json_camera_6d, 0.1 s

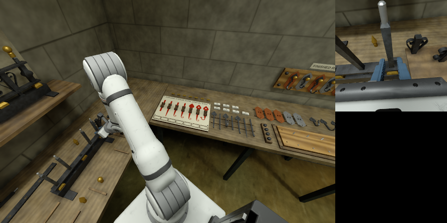R -430 122 823, -79 24 56, 29 -67 69, 26. Base. Camera 774, 0 -72 -70
{"arm": {"position": [-0.430, 0.122, 0.823], "rotation": [-0.541, -0.705, -0.459, 0.287, -0.668, 0.687], "gripper": 0.026}, "base": [0.000, 0.000, 0.000]}

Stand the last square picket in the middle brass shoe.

{"arm": {"position": [-0.429, 0.122, 0.823], "rotation": [-0.540, -0.705, -0.460, 0.287, -0.668, 0.687], "gripper": 0.026}, "base": [0.000, 0.000, 0.000]}
